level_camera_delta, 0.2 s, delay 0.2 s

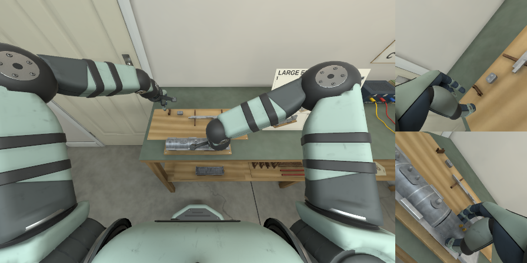R 56 534 310, 1 100 -2, 1 2 100, 40, tips 12 14 104, 20 66 105, 5 66 105, -9 36 47. L -159 470 479, 0 100 -1, 0 -1 -100, 16, tips 12 -19 105, 12 -60 105, 5 -36 62, -9 -34 56. Base. Head 0 55. Camera 1453, 0 82 57, 100 0 0

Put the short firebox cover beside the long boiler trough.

R500502499500500500485t501520496i499489499m500490498r500500500 L500500500500500500499t500500500i500500500m500500499r500500500 B500500500
